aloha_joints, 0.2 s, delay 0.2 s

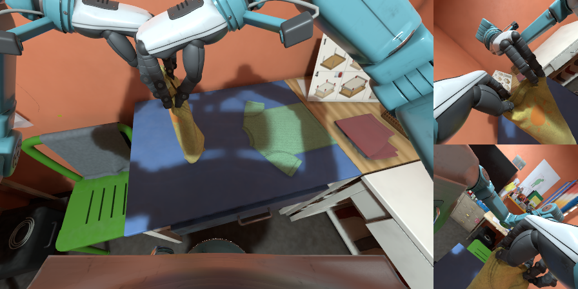R joints 97 19 -61 104 111 -65 -17, 359 80 1151, -8 29 -95, -23 92 30, 0, tips 15 31 124, 21 45 124, 4 46 125. L joints 72 39 -28 116 96 -82 -6, 444 103 1143, 9 -33 -94, -27 90 -34, 0, tips 16 -41 124, 21 -57 126, 4 -56 125. Torso joints 272. Base. Head 0 55. Camera 154 0 1316, 57 0 -82, 0 -100 0
[1.261, 0.681, -0.482, 2.017, 1.675, -1.427, -0.113, 0.00, 0.016, -0.041, 0.124, 0.021, -0.057, 0.126, 0.004, -0.056, 0.125, 1.692, 0.326, -1.072, 1.822, 1.946, -1.134, -0.301, 0.00, 0.015, 0.031, 0.124, 0.021, 0.045, 0.124, 0.004, 0.046, 0.125, 0.272, 0.000, 0.000, 0.000, -0.001, 0.959]

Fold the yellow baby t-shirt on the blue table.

[1.329, 0.727, -0.420, 1.976, 1.776, -1.498, -0.117, 0.00, 0.020, -0.073, 0.107, 0.019, -0.031, 0.114, 0.004, -0.046, 0.120, 1.780, 0.218, -1.059, 1.726, 1.952, -1.149, -0.248, 0.00, 0.019, 0.065, 0.109, 0.018, 0.025, 0.113, 0.006, 0.035, 0.119, 0.272, 0.000, 0.000, 0.000, -0.002, 0.958]
